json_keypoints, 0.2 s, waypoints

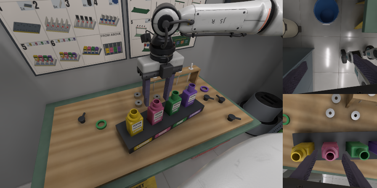R 402 -272 175, 0 0 -100, -18 -98 0, 68. L 250 360 98, 0 0 -100, 0 -100 0, 128. Base. Head -32 42. Camera 141 -45 507, 63 -40 -67, -53 -85 0
{"right": {"points": [401.9, -272.5, 295.2, 410.1, -228.9, 175.3, 394.4, -315.3, 175.0]}, "left": {"points": [249.6, 359.6, 218.2, 249.7, 285.6, 98.3, 249.7, 433.6, 98.2]}, "base": [0.0, 0.0, 0.000], "head": [-0.559, 0.729]}

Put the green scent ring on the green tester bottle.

{"right": {"points": [411.6, -257.0, 324.8, 419.6, -213.5, 204.9, 403.9, -300.0, 204.7]}, "left": {"points": [249.7, 359.7, 218.2, 249.7, 285.7, 98.2, 249.7, 433.7, 98.1]}, "base": [-0.2, 0.0, 0.000]}
